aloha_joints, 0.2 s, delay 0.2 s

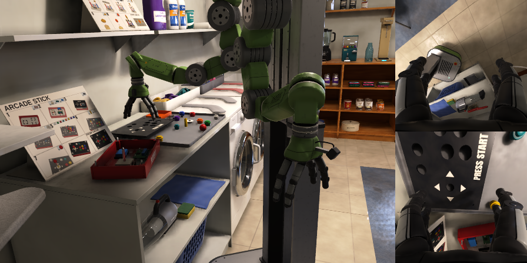R joints 33 -14 70 51 129 137 -54, 436 -423 104, 0 1 -100, -86 51 0, 126, tips 18 -74 147, 18 74 147, -18 74 147, -18 -74 147. L joints 89 -42 50 105 120 148 -126, 86 439 75, 0 0 -100, 92 39 0, 126, tips 18 74 147, 18 -74 147, -18 -74 147, -18 74 147. Torso joints 802. Base. Camera 498 1123 477, -20 -93 -29, -97 23 -5
[1.551, -0.737, 0.876, 1.828, 2.092, 2.584, -2.206, 1.00, 0.018, 0.074, 0.147, 0.018, -0.074, 0.147, -0.018, -0.074, 0.147, -0.018, 0.074, 0.147, 0.570, -0.247, 1.223, 0.891, 2.251, 2.383, -0.935, 1.00, 0.018, -0.074, 0.147, 0.018, 0.074, 0.147, -0.018, 0.074, 0.147, -0.018, -0.074, 0.147, 0.802, 0.000, 0.000, 0.000]

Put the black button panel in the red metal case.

[1.550, -0.737, 0.875, 1.828, 2.092, 2.583, -2.205, 1.00, 0.018, 0.074, 0.147, 0.018, -0.074, 0.147, -0.018, -0.074, 0.147, -0.018, 0.074, 0.147, 0.718, -0.171, 1.166, 0.848, 2.277, 2.332, -0.977, 1.00, 0.018, -0.074, 0.147, 0.018, 0.074, 0.147, -0.018, 0.074, 0.147, -0.018, -0.074, 0.147, 0.802, 0.000, 0.000, 0.000]
